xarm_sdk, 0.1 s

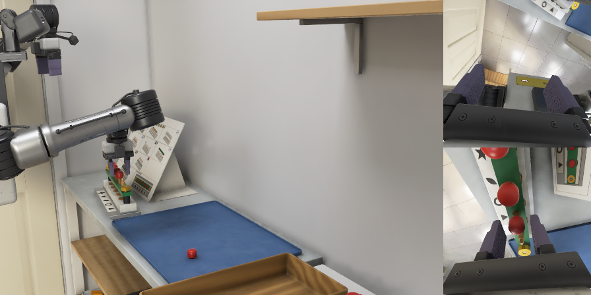R 467 14 127, 0 0 -100, 96 -27 0, 41. L 309 141 468, 0 0 -100, 0 -100 0, 94. Base. Camera -292 -1592 596, 58 78 -22, 80 -60 -3
right.set_servo_cartesian([467.5, 13.5, 127.2, 179.8, -0.2, 74.2])
right.set_gripper_position(367)
left.set_servo_cartesian([309.1, 140.6, 468.4, 180.0, 0.0, 0.0])
left.set_gripper_position(850)
base.move(0.0, 0.0, 0.0)

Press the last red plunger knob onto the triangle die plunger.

right.set_servo_cartesian([465.2, -12.3, 151.2, 179.8, -0.3, 74.2])
left.set_servo_cartesian([309.2, 140.3, 468.3, 180.0, 0.0, 0.0])
